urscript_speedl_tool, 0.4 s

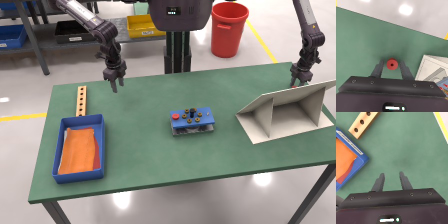R -243 851 998, 1 100 1, 47 -1 88, 42. L 665 991 1147, 0 100 0, 31 0 -95, 46. Base. Camera 1872, -1 72 70, 100 1 0

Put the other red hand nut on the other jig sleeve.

speedl(in_tool([0.008, -0.001, 0.000, 0.00, -0.01, -0.01]), a=5) # right
rq_move(158) # right
speedl(in_tool([-0.001, 0.000, 0.004, 0.00, 0.00, 0.00]), a=5) # left
rq_move(149) # left
set_base([0.000, 0.000, 0.000])
